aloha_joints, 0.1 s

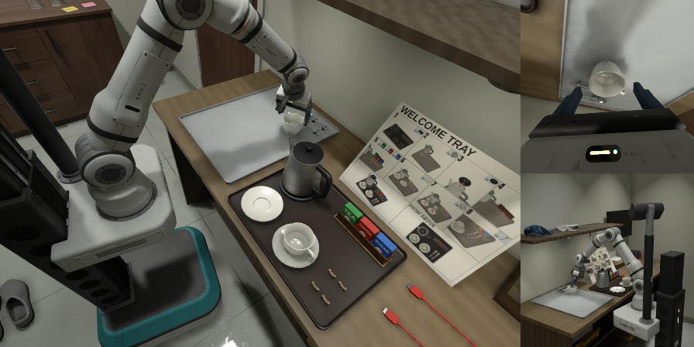R joints -8 32 99 19 33 -46, 663 120 95, 27 21 -94, -63 78 0, 96. Torso joints 410. Base. Camera 200 -547 682, 30 58 -76, 91 -40 6
[-0.132, 0.563, 1.725, 0.331, 0.578, -0.805, 0.87, 0.410, 0.000, 0.000, 0.000]

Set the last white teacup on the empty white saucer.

[-0.133, 0.609, 1.706, 0.362, 0.563, -0.875, 0.87, 0.410, 0.000, 0.000, 0.000]
